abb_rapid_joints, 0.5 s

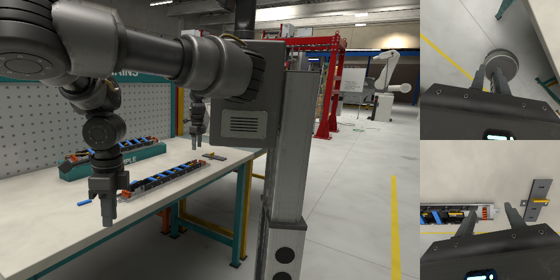R joints 95 100 -118 120 -71 -12 -54, 240 -567 99, 0 0 -100, -30 -95 0, 62. L joints 102 46 -123 139 -67 -13 5, 352 300 146, 1 0 -100, 12 -99 0, 22. Torso joints 857. Base. Camera 96 847 476, 5 -97 -23, -100 -6 4
T_ROB_R: MoveAbsJ [95.1,99.8,-117.5,120.0,-70.9,-11.6,-53.9], vmax, fine, tool0;
T_ROB_R: g_MoveTo 62.4;
T_ROB_L: MoveAbsJ [101.9,46.1,-122.9,138.9,-67.3,-12.6,4.7], vmax, fine, tool0;
T_ROB_L: g_MoveTo 22.4;
Set_torso [856.7];
Set_base [0.0,0.0,0.0];

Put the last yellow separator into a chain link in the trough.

T_ROB_R: MoveAbsJ [95.1,110.6,-119.6,101.5,-65.9,-6.5,-72.1], vmax, fine, tool0;
T_ROB_L: MoveAbsJ [102.0,46.1,-122.9,138.9,-67.3,-12.4,4.7], vmax, fine, tool0;
